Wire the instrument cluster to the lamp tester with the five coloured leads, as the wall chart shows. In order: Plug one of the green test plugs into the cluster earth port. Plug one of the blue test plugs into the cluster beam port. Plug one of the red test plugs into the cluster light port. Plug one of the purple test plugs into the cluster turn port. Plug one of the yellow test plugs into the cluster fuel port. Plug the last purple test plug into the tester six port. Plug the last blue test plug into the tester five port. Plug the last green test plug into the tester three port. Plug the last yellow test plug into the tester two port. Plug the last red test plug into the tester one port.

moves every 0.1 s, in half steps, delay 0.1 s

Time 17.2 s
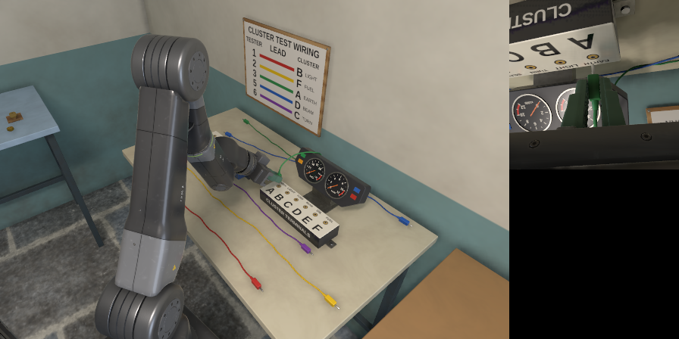C538 R515670455566567534454500589011e465554389

R500516498
R500520498
R500524498
R500526498500500502500
R500522498
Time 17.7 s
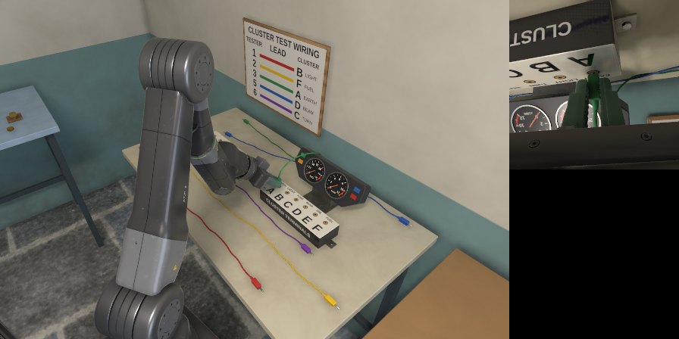C538 R515675456566567534454500589011e467556393

R500516498
R500508498
R500498498
R500496498
hold
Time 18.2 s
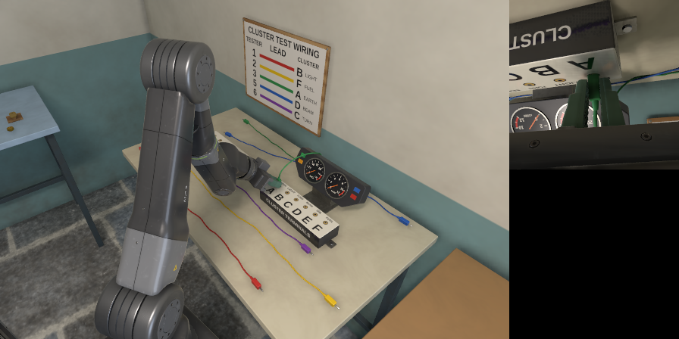C538 R515675456565568534454500589011e467556393

hold
R499496498500500498517
hold
hold
hold
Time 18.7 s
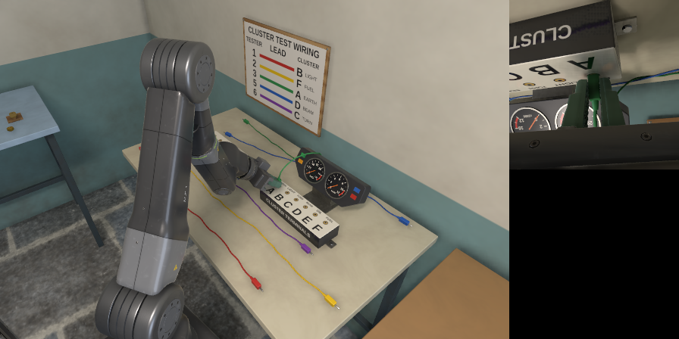C538 R515675456565568534454500589012e467556393

hold
hold
R490486491
R470466480498498501500
R464456456487490501500
R478458426473478501500
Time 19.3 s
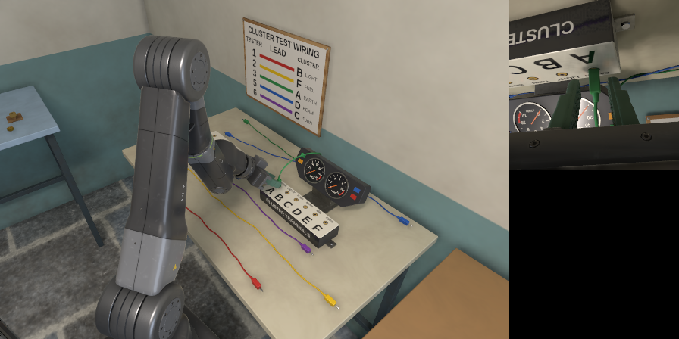C538 R512671454565568534454501589028e463553389

R507468409462468505500
R536478406458464504500
R553486414462464505500
R557490424466466504500
R557492432468468502500
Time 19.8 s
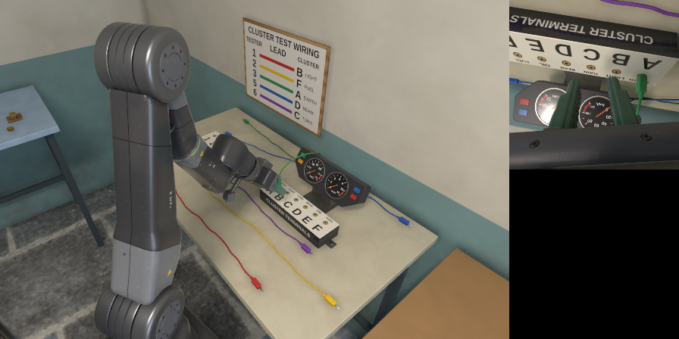C538 R516663432554580527430524567028e461543368

R555494438470470503500
R555494440472470503500
R555492440474470504500
R554492435477468502500
R557492432477464502500
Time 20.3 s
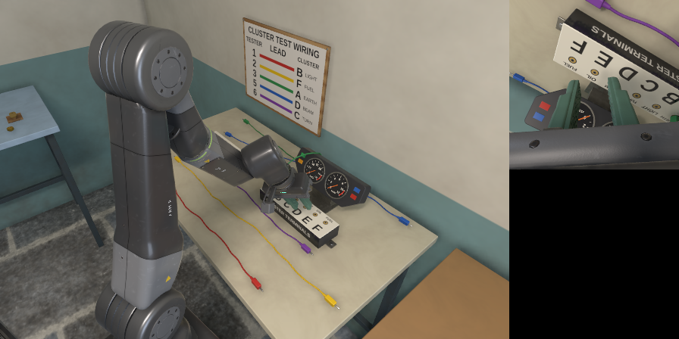C538 R531661414544588520413535535028e463541360

R563492429475462502500
R568490427472460503500
R577490433475456502500
R590490453477454502500
R597490485477454500500
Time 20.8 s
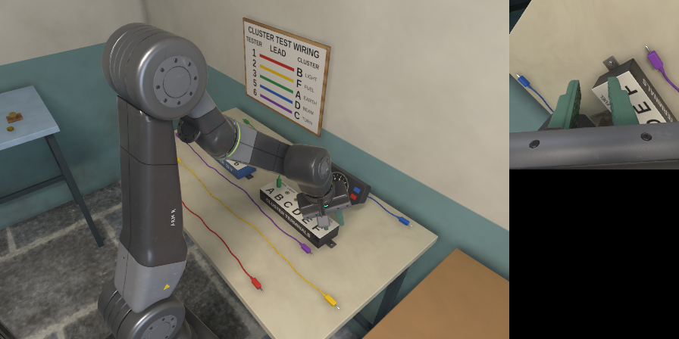C538 R548659395535593515407536493028e469541355

R595492522479454501500
R591494548480454499500
R588494560482454497500
R583494564484452498500
R583494564486452498500
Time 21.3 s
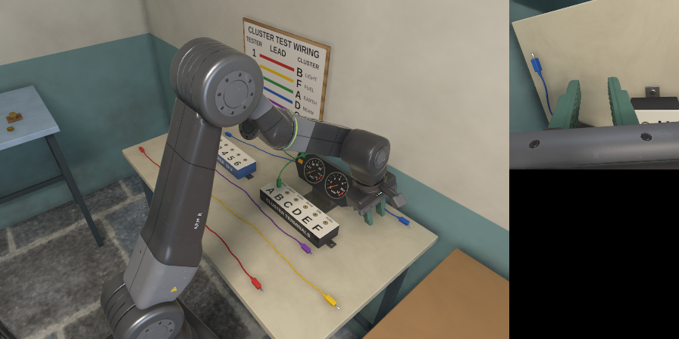C538 R574657402528595510420530447028e487550365

R581504564486454498500
R579520562486454497500
R571544555490464498500
R557568545497484497500
R541574533500496498500
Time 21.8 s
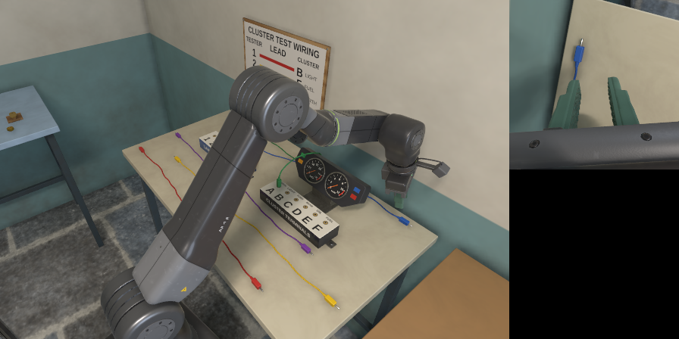C538 R597662419525596509450521416028e506566378

R526564521
R514542510
R503516503
hold
hold
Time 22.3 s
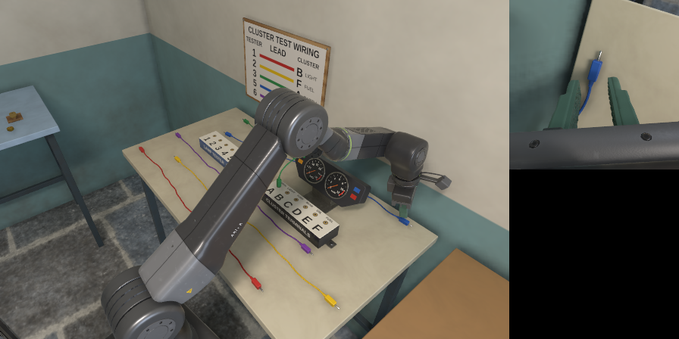C538 R604676424525596509452521415028e514578384

hold
hold
hold
R496498501
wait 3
R502518500
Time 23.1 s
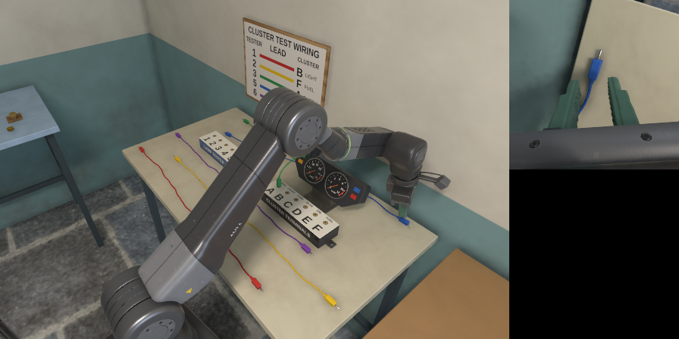C538 R603676425525596510452521415028e514577384

R506536501
R508540502
R506532501
R504528501
R505524503
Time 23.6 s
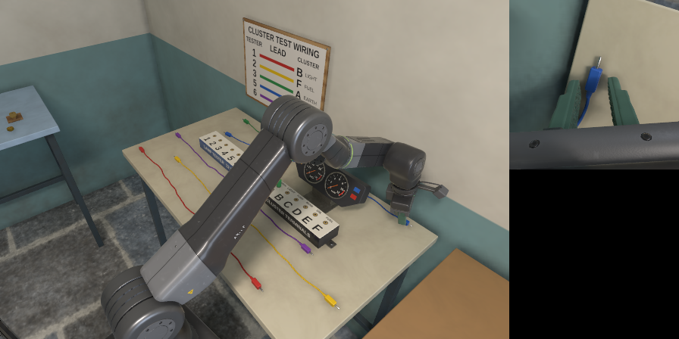C538 R605685425525596510452521415028e517582386

R503514503
hold
hold
R498498500500500500497
hold
hold
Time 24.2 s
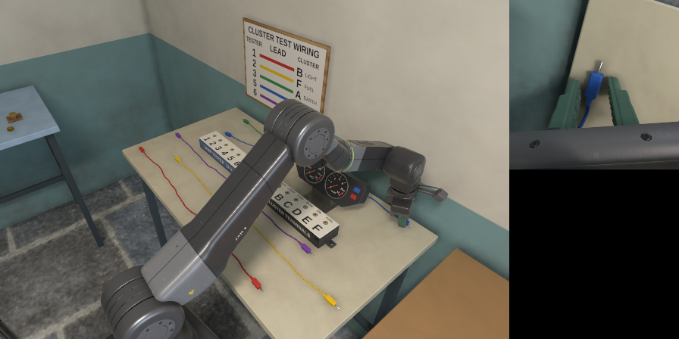C538 R606688426525596509452521415028e518585387

R498498500500500500497
hold
R499498498500500500497
hold
R498498500500500498497
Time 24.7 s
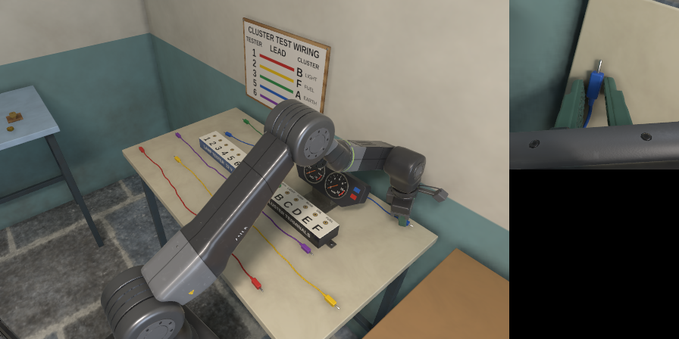C538 R606688426525596509452521415020e518585387

hold
R496498499500500500497
hold
R498498500500500500497
hold
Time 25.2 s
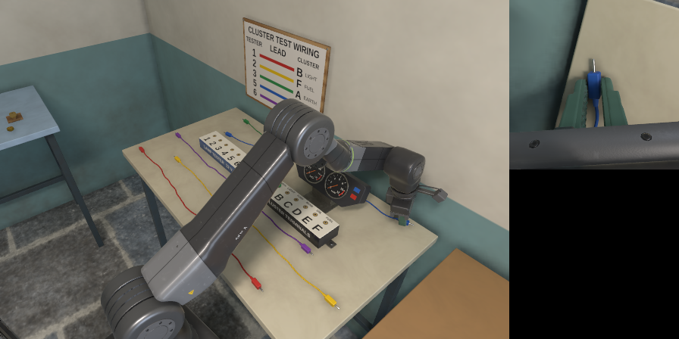C538 R606688426525596510452521415013e518585387

R498500500500500500497
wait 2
R498496500
R496470499
R495436497
R491410496
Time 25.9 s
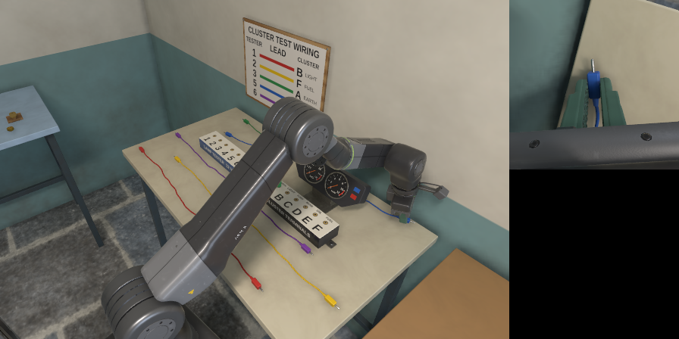C538 R606683426525596509452521415012e517583386

R486400497500504498500
R474402504509526496500
R464410511520550493500
R454420517527562490500
R446428519529566491500
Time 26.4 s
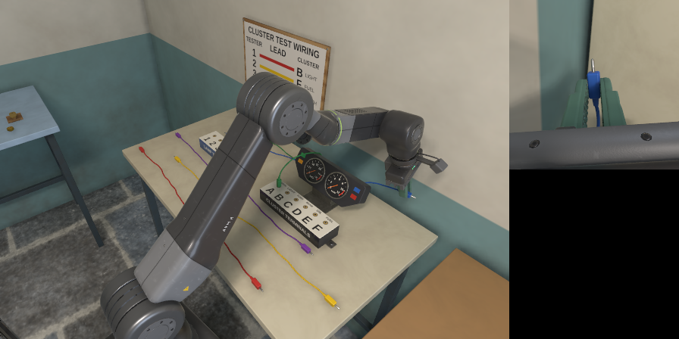C538 R599658427532594512433532433012e506569381

R436440523531566493500
R430450523534564494500
R424464522537562493500
R418478520539562493500
R418490520540558496500
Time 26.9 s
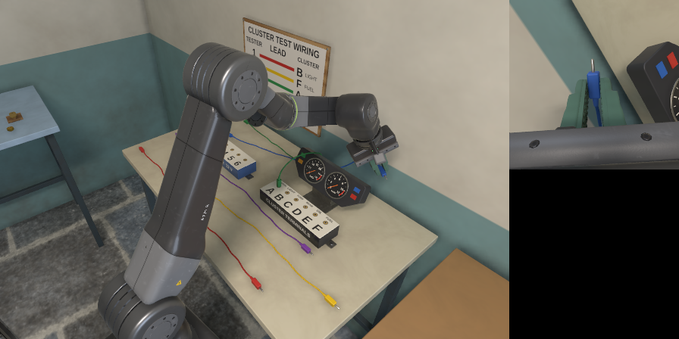C538 R581645433548586517413549496012e487554376

R423494520540554498500
R428498517537550499500
R431502513537546499500
R438510509536542497500
R443518504535538499500
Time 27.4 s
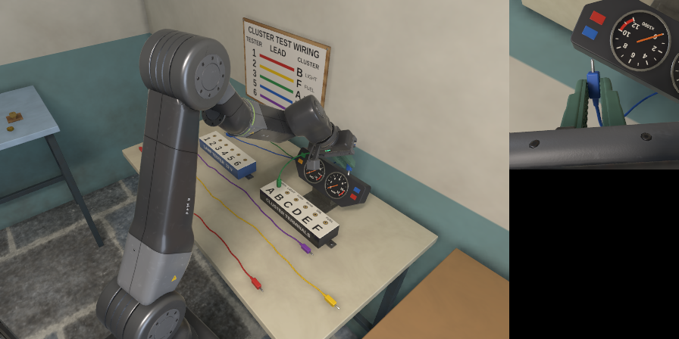C538 R561644438559578521426542552012e474548372

R451524500533534500500
R456528493533532500500
R463534491533530500500
R468538490533530500500
R474542489533530500500
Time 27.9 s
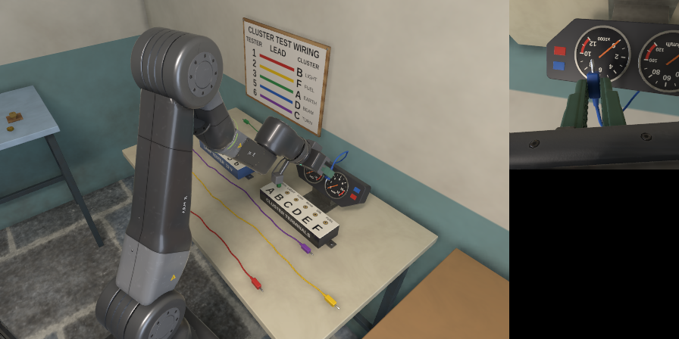C538 R548653437567570524448522582012e471547372

R478548488533528500500
R485560492527522501500
R492570498520514501500
R500564502512508501500
R500548500
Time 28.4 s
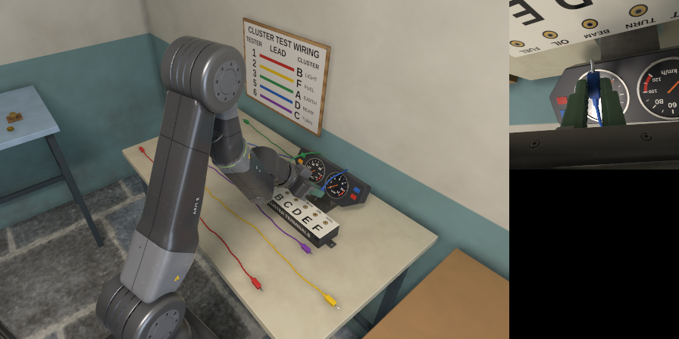C538 R544669436572565525466501594012e479552379

R490522498
R482502491
R480494491
R481496493
R483498494
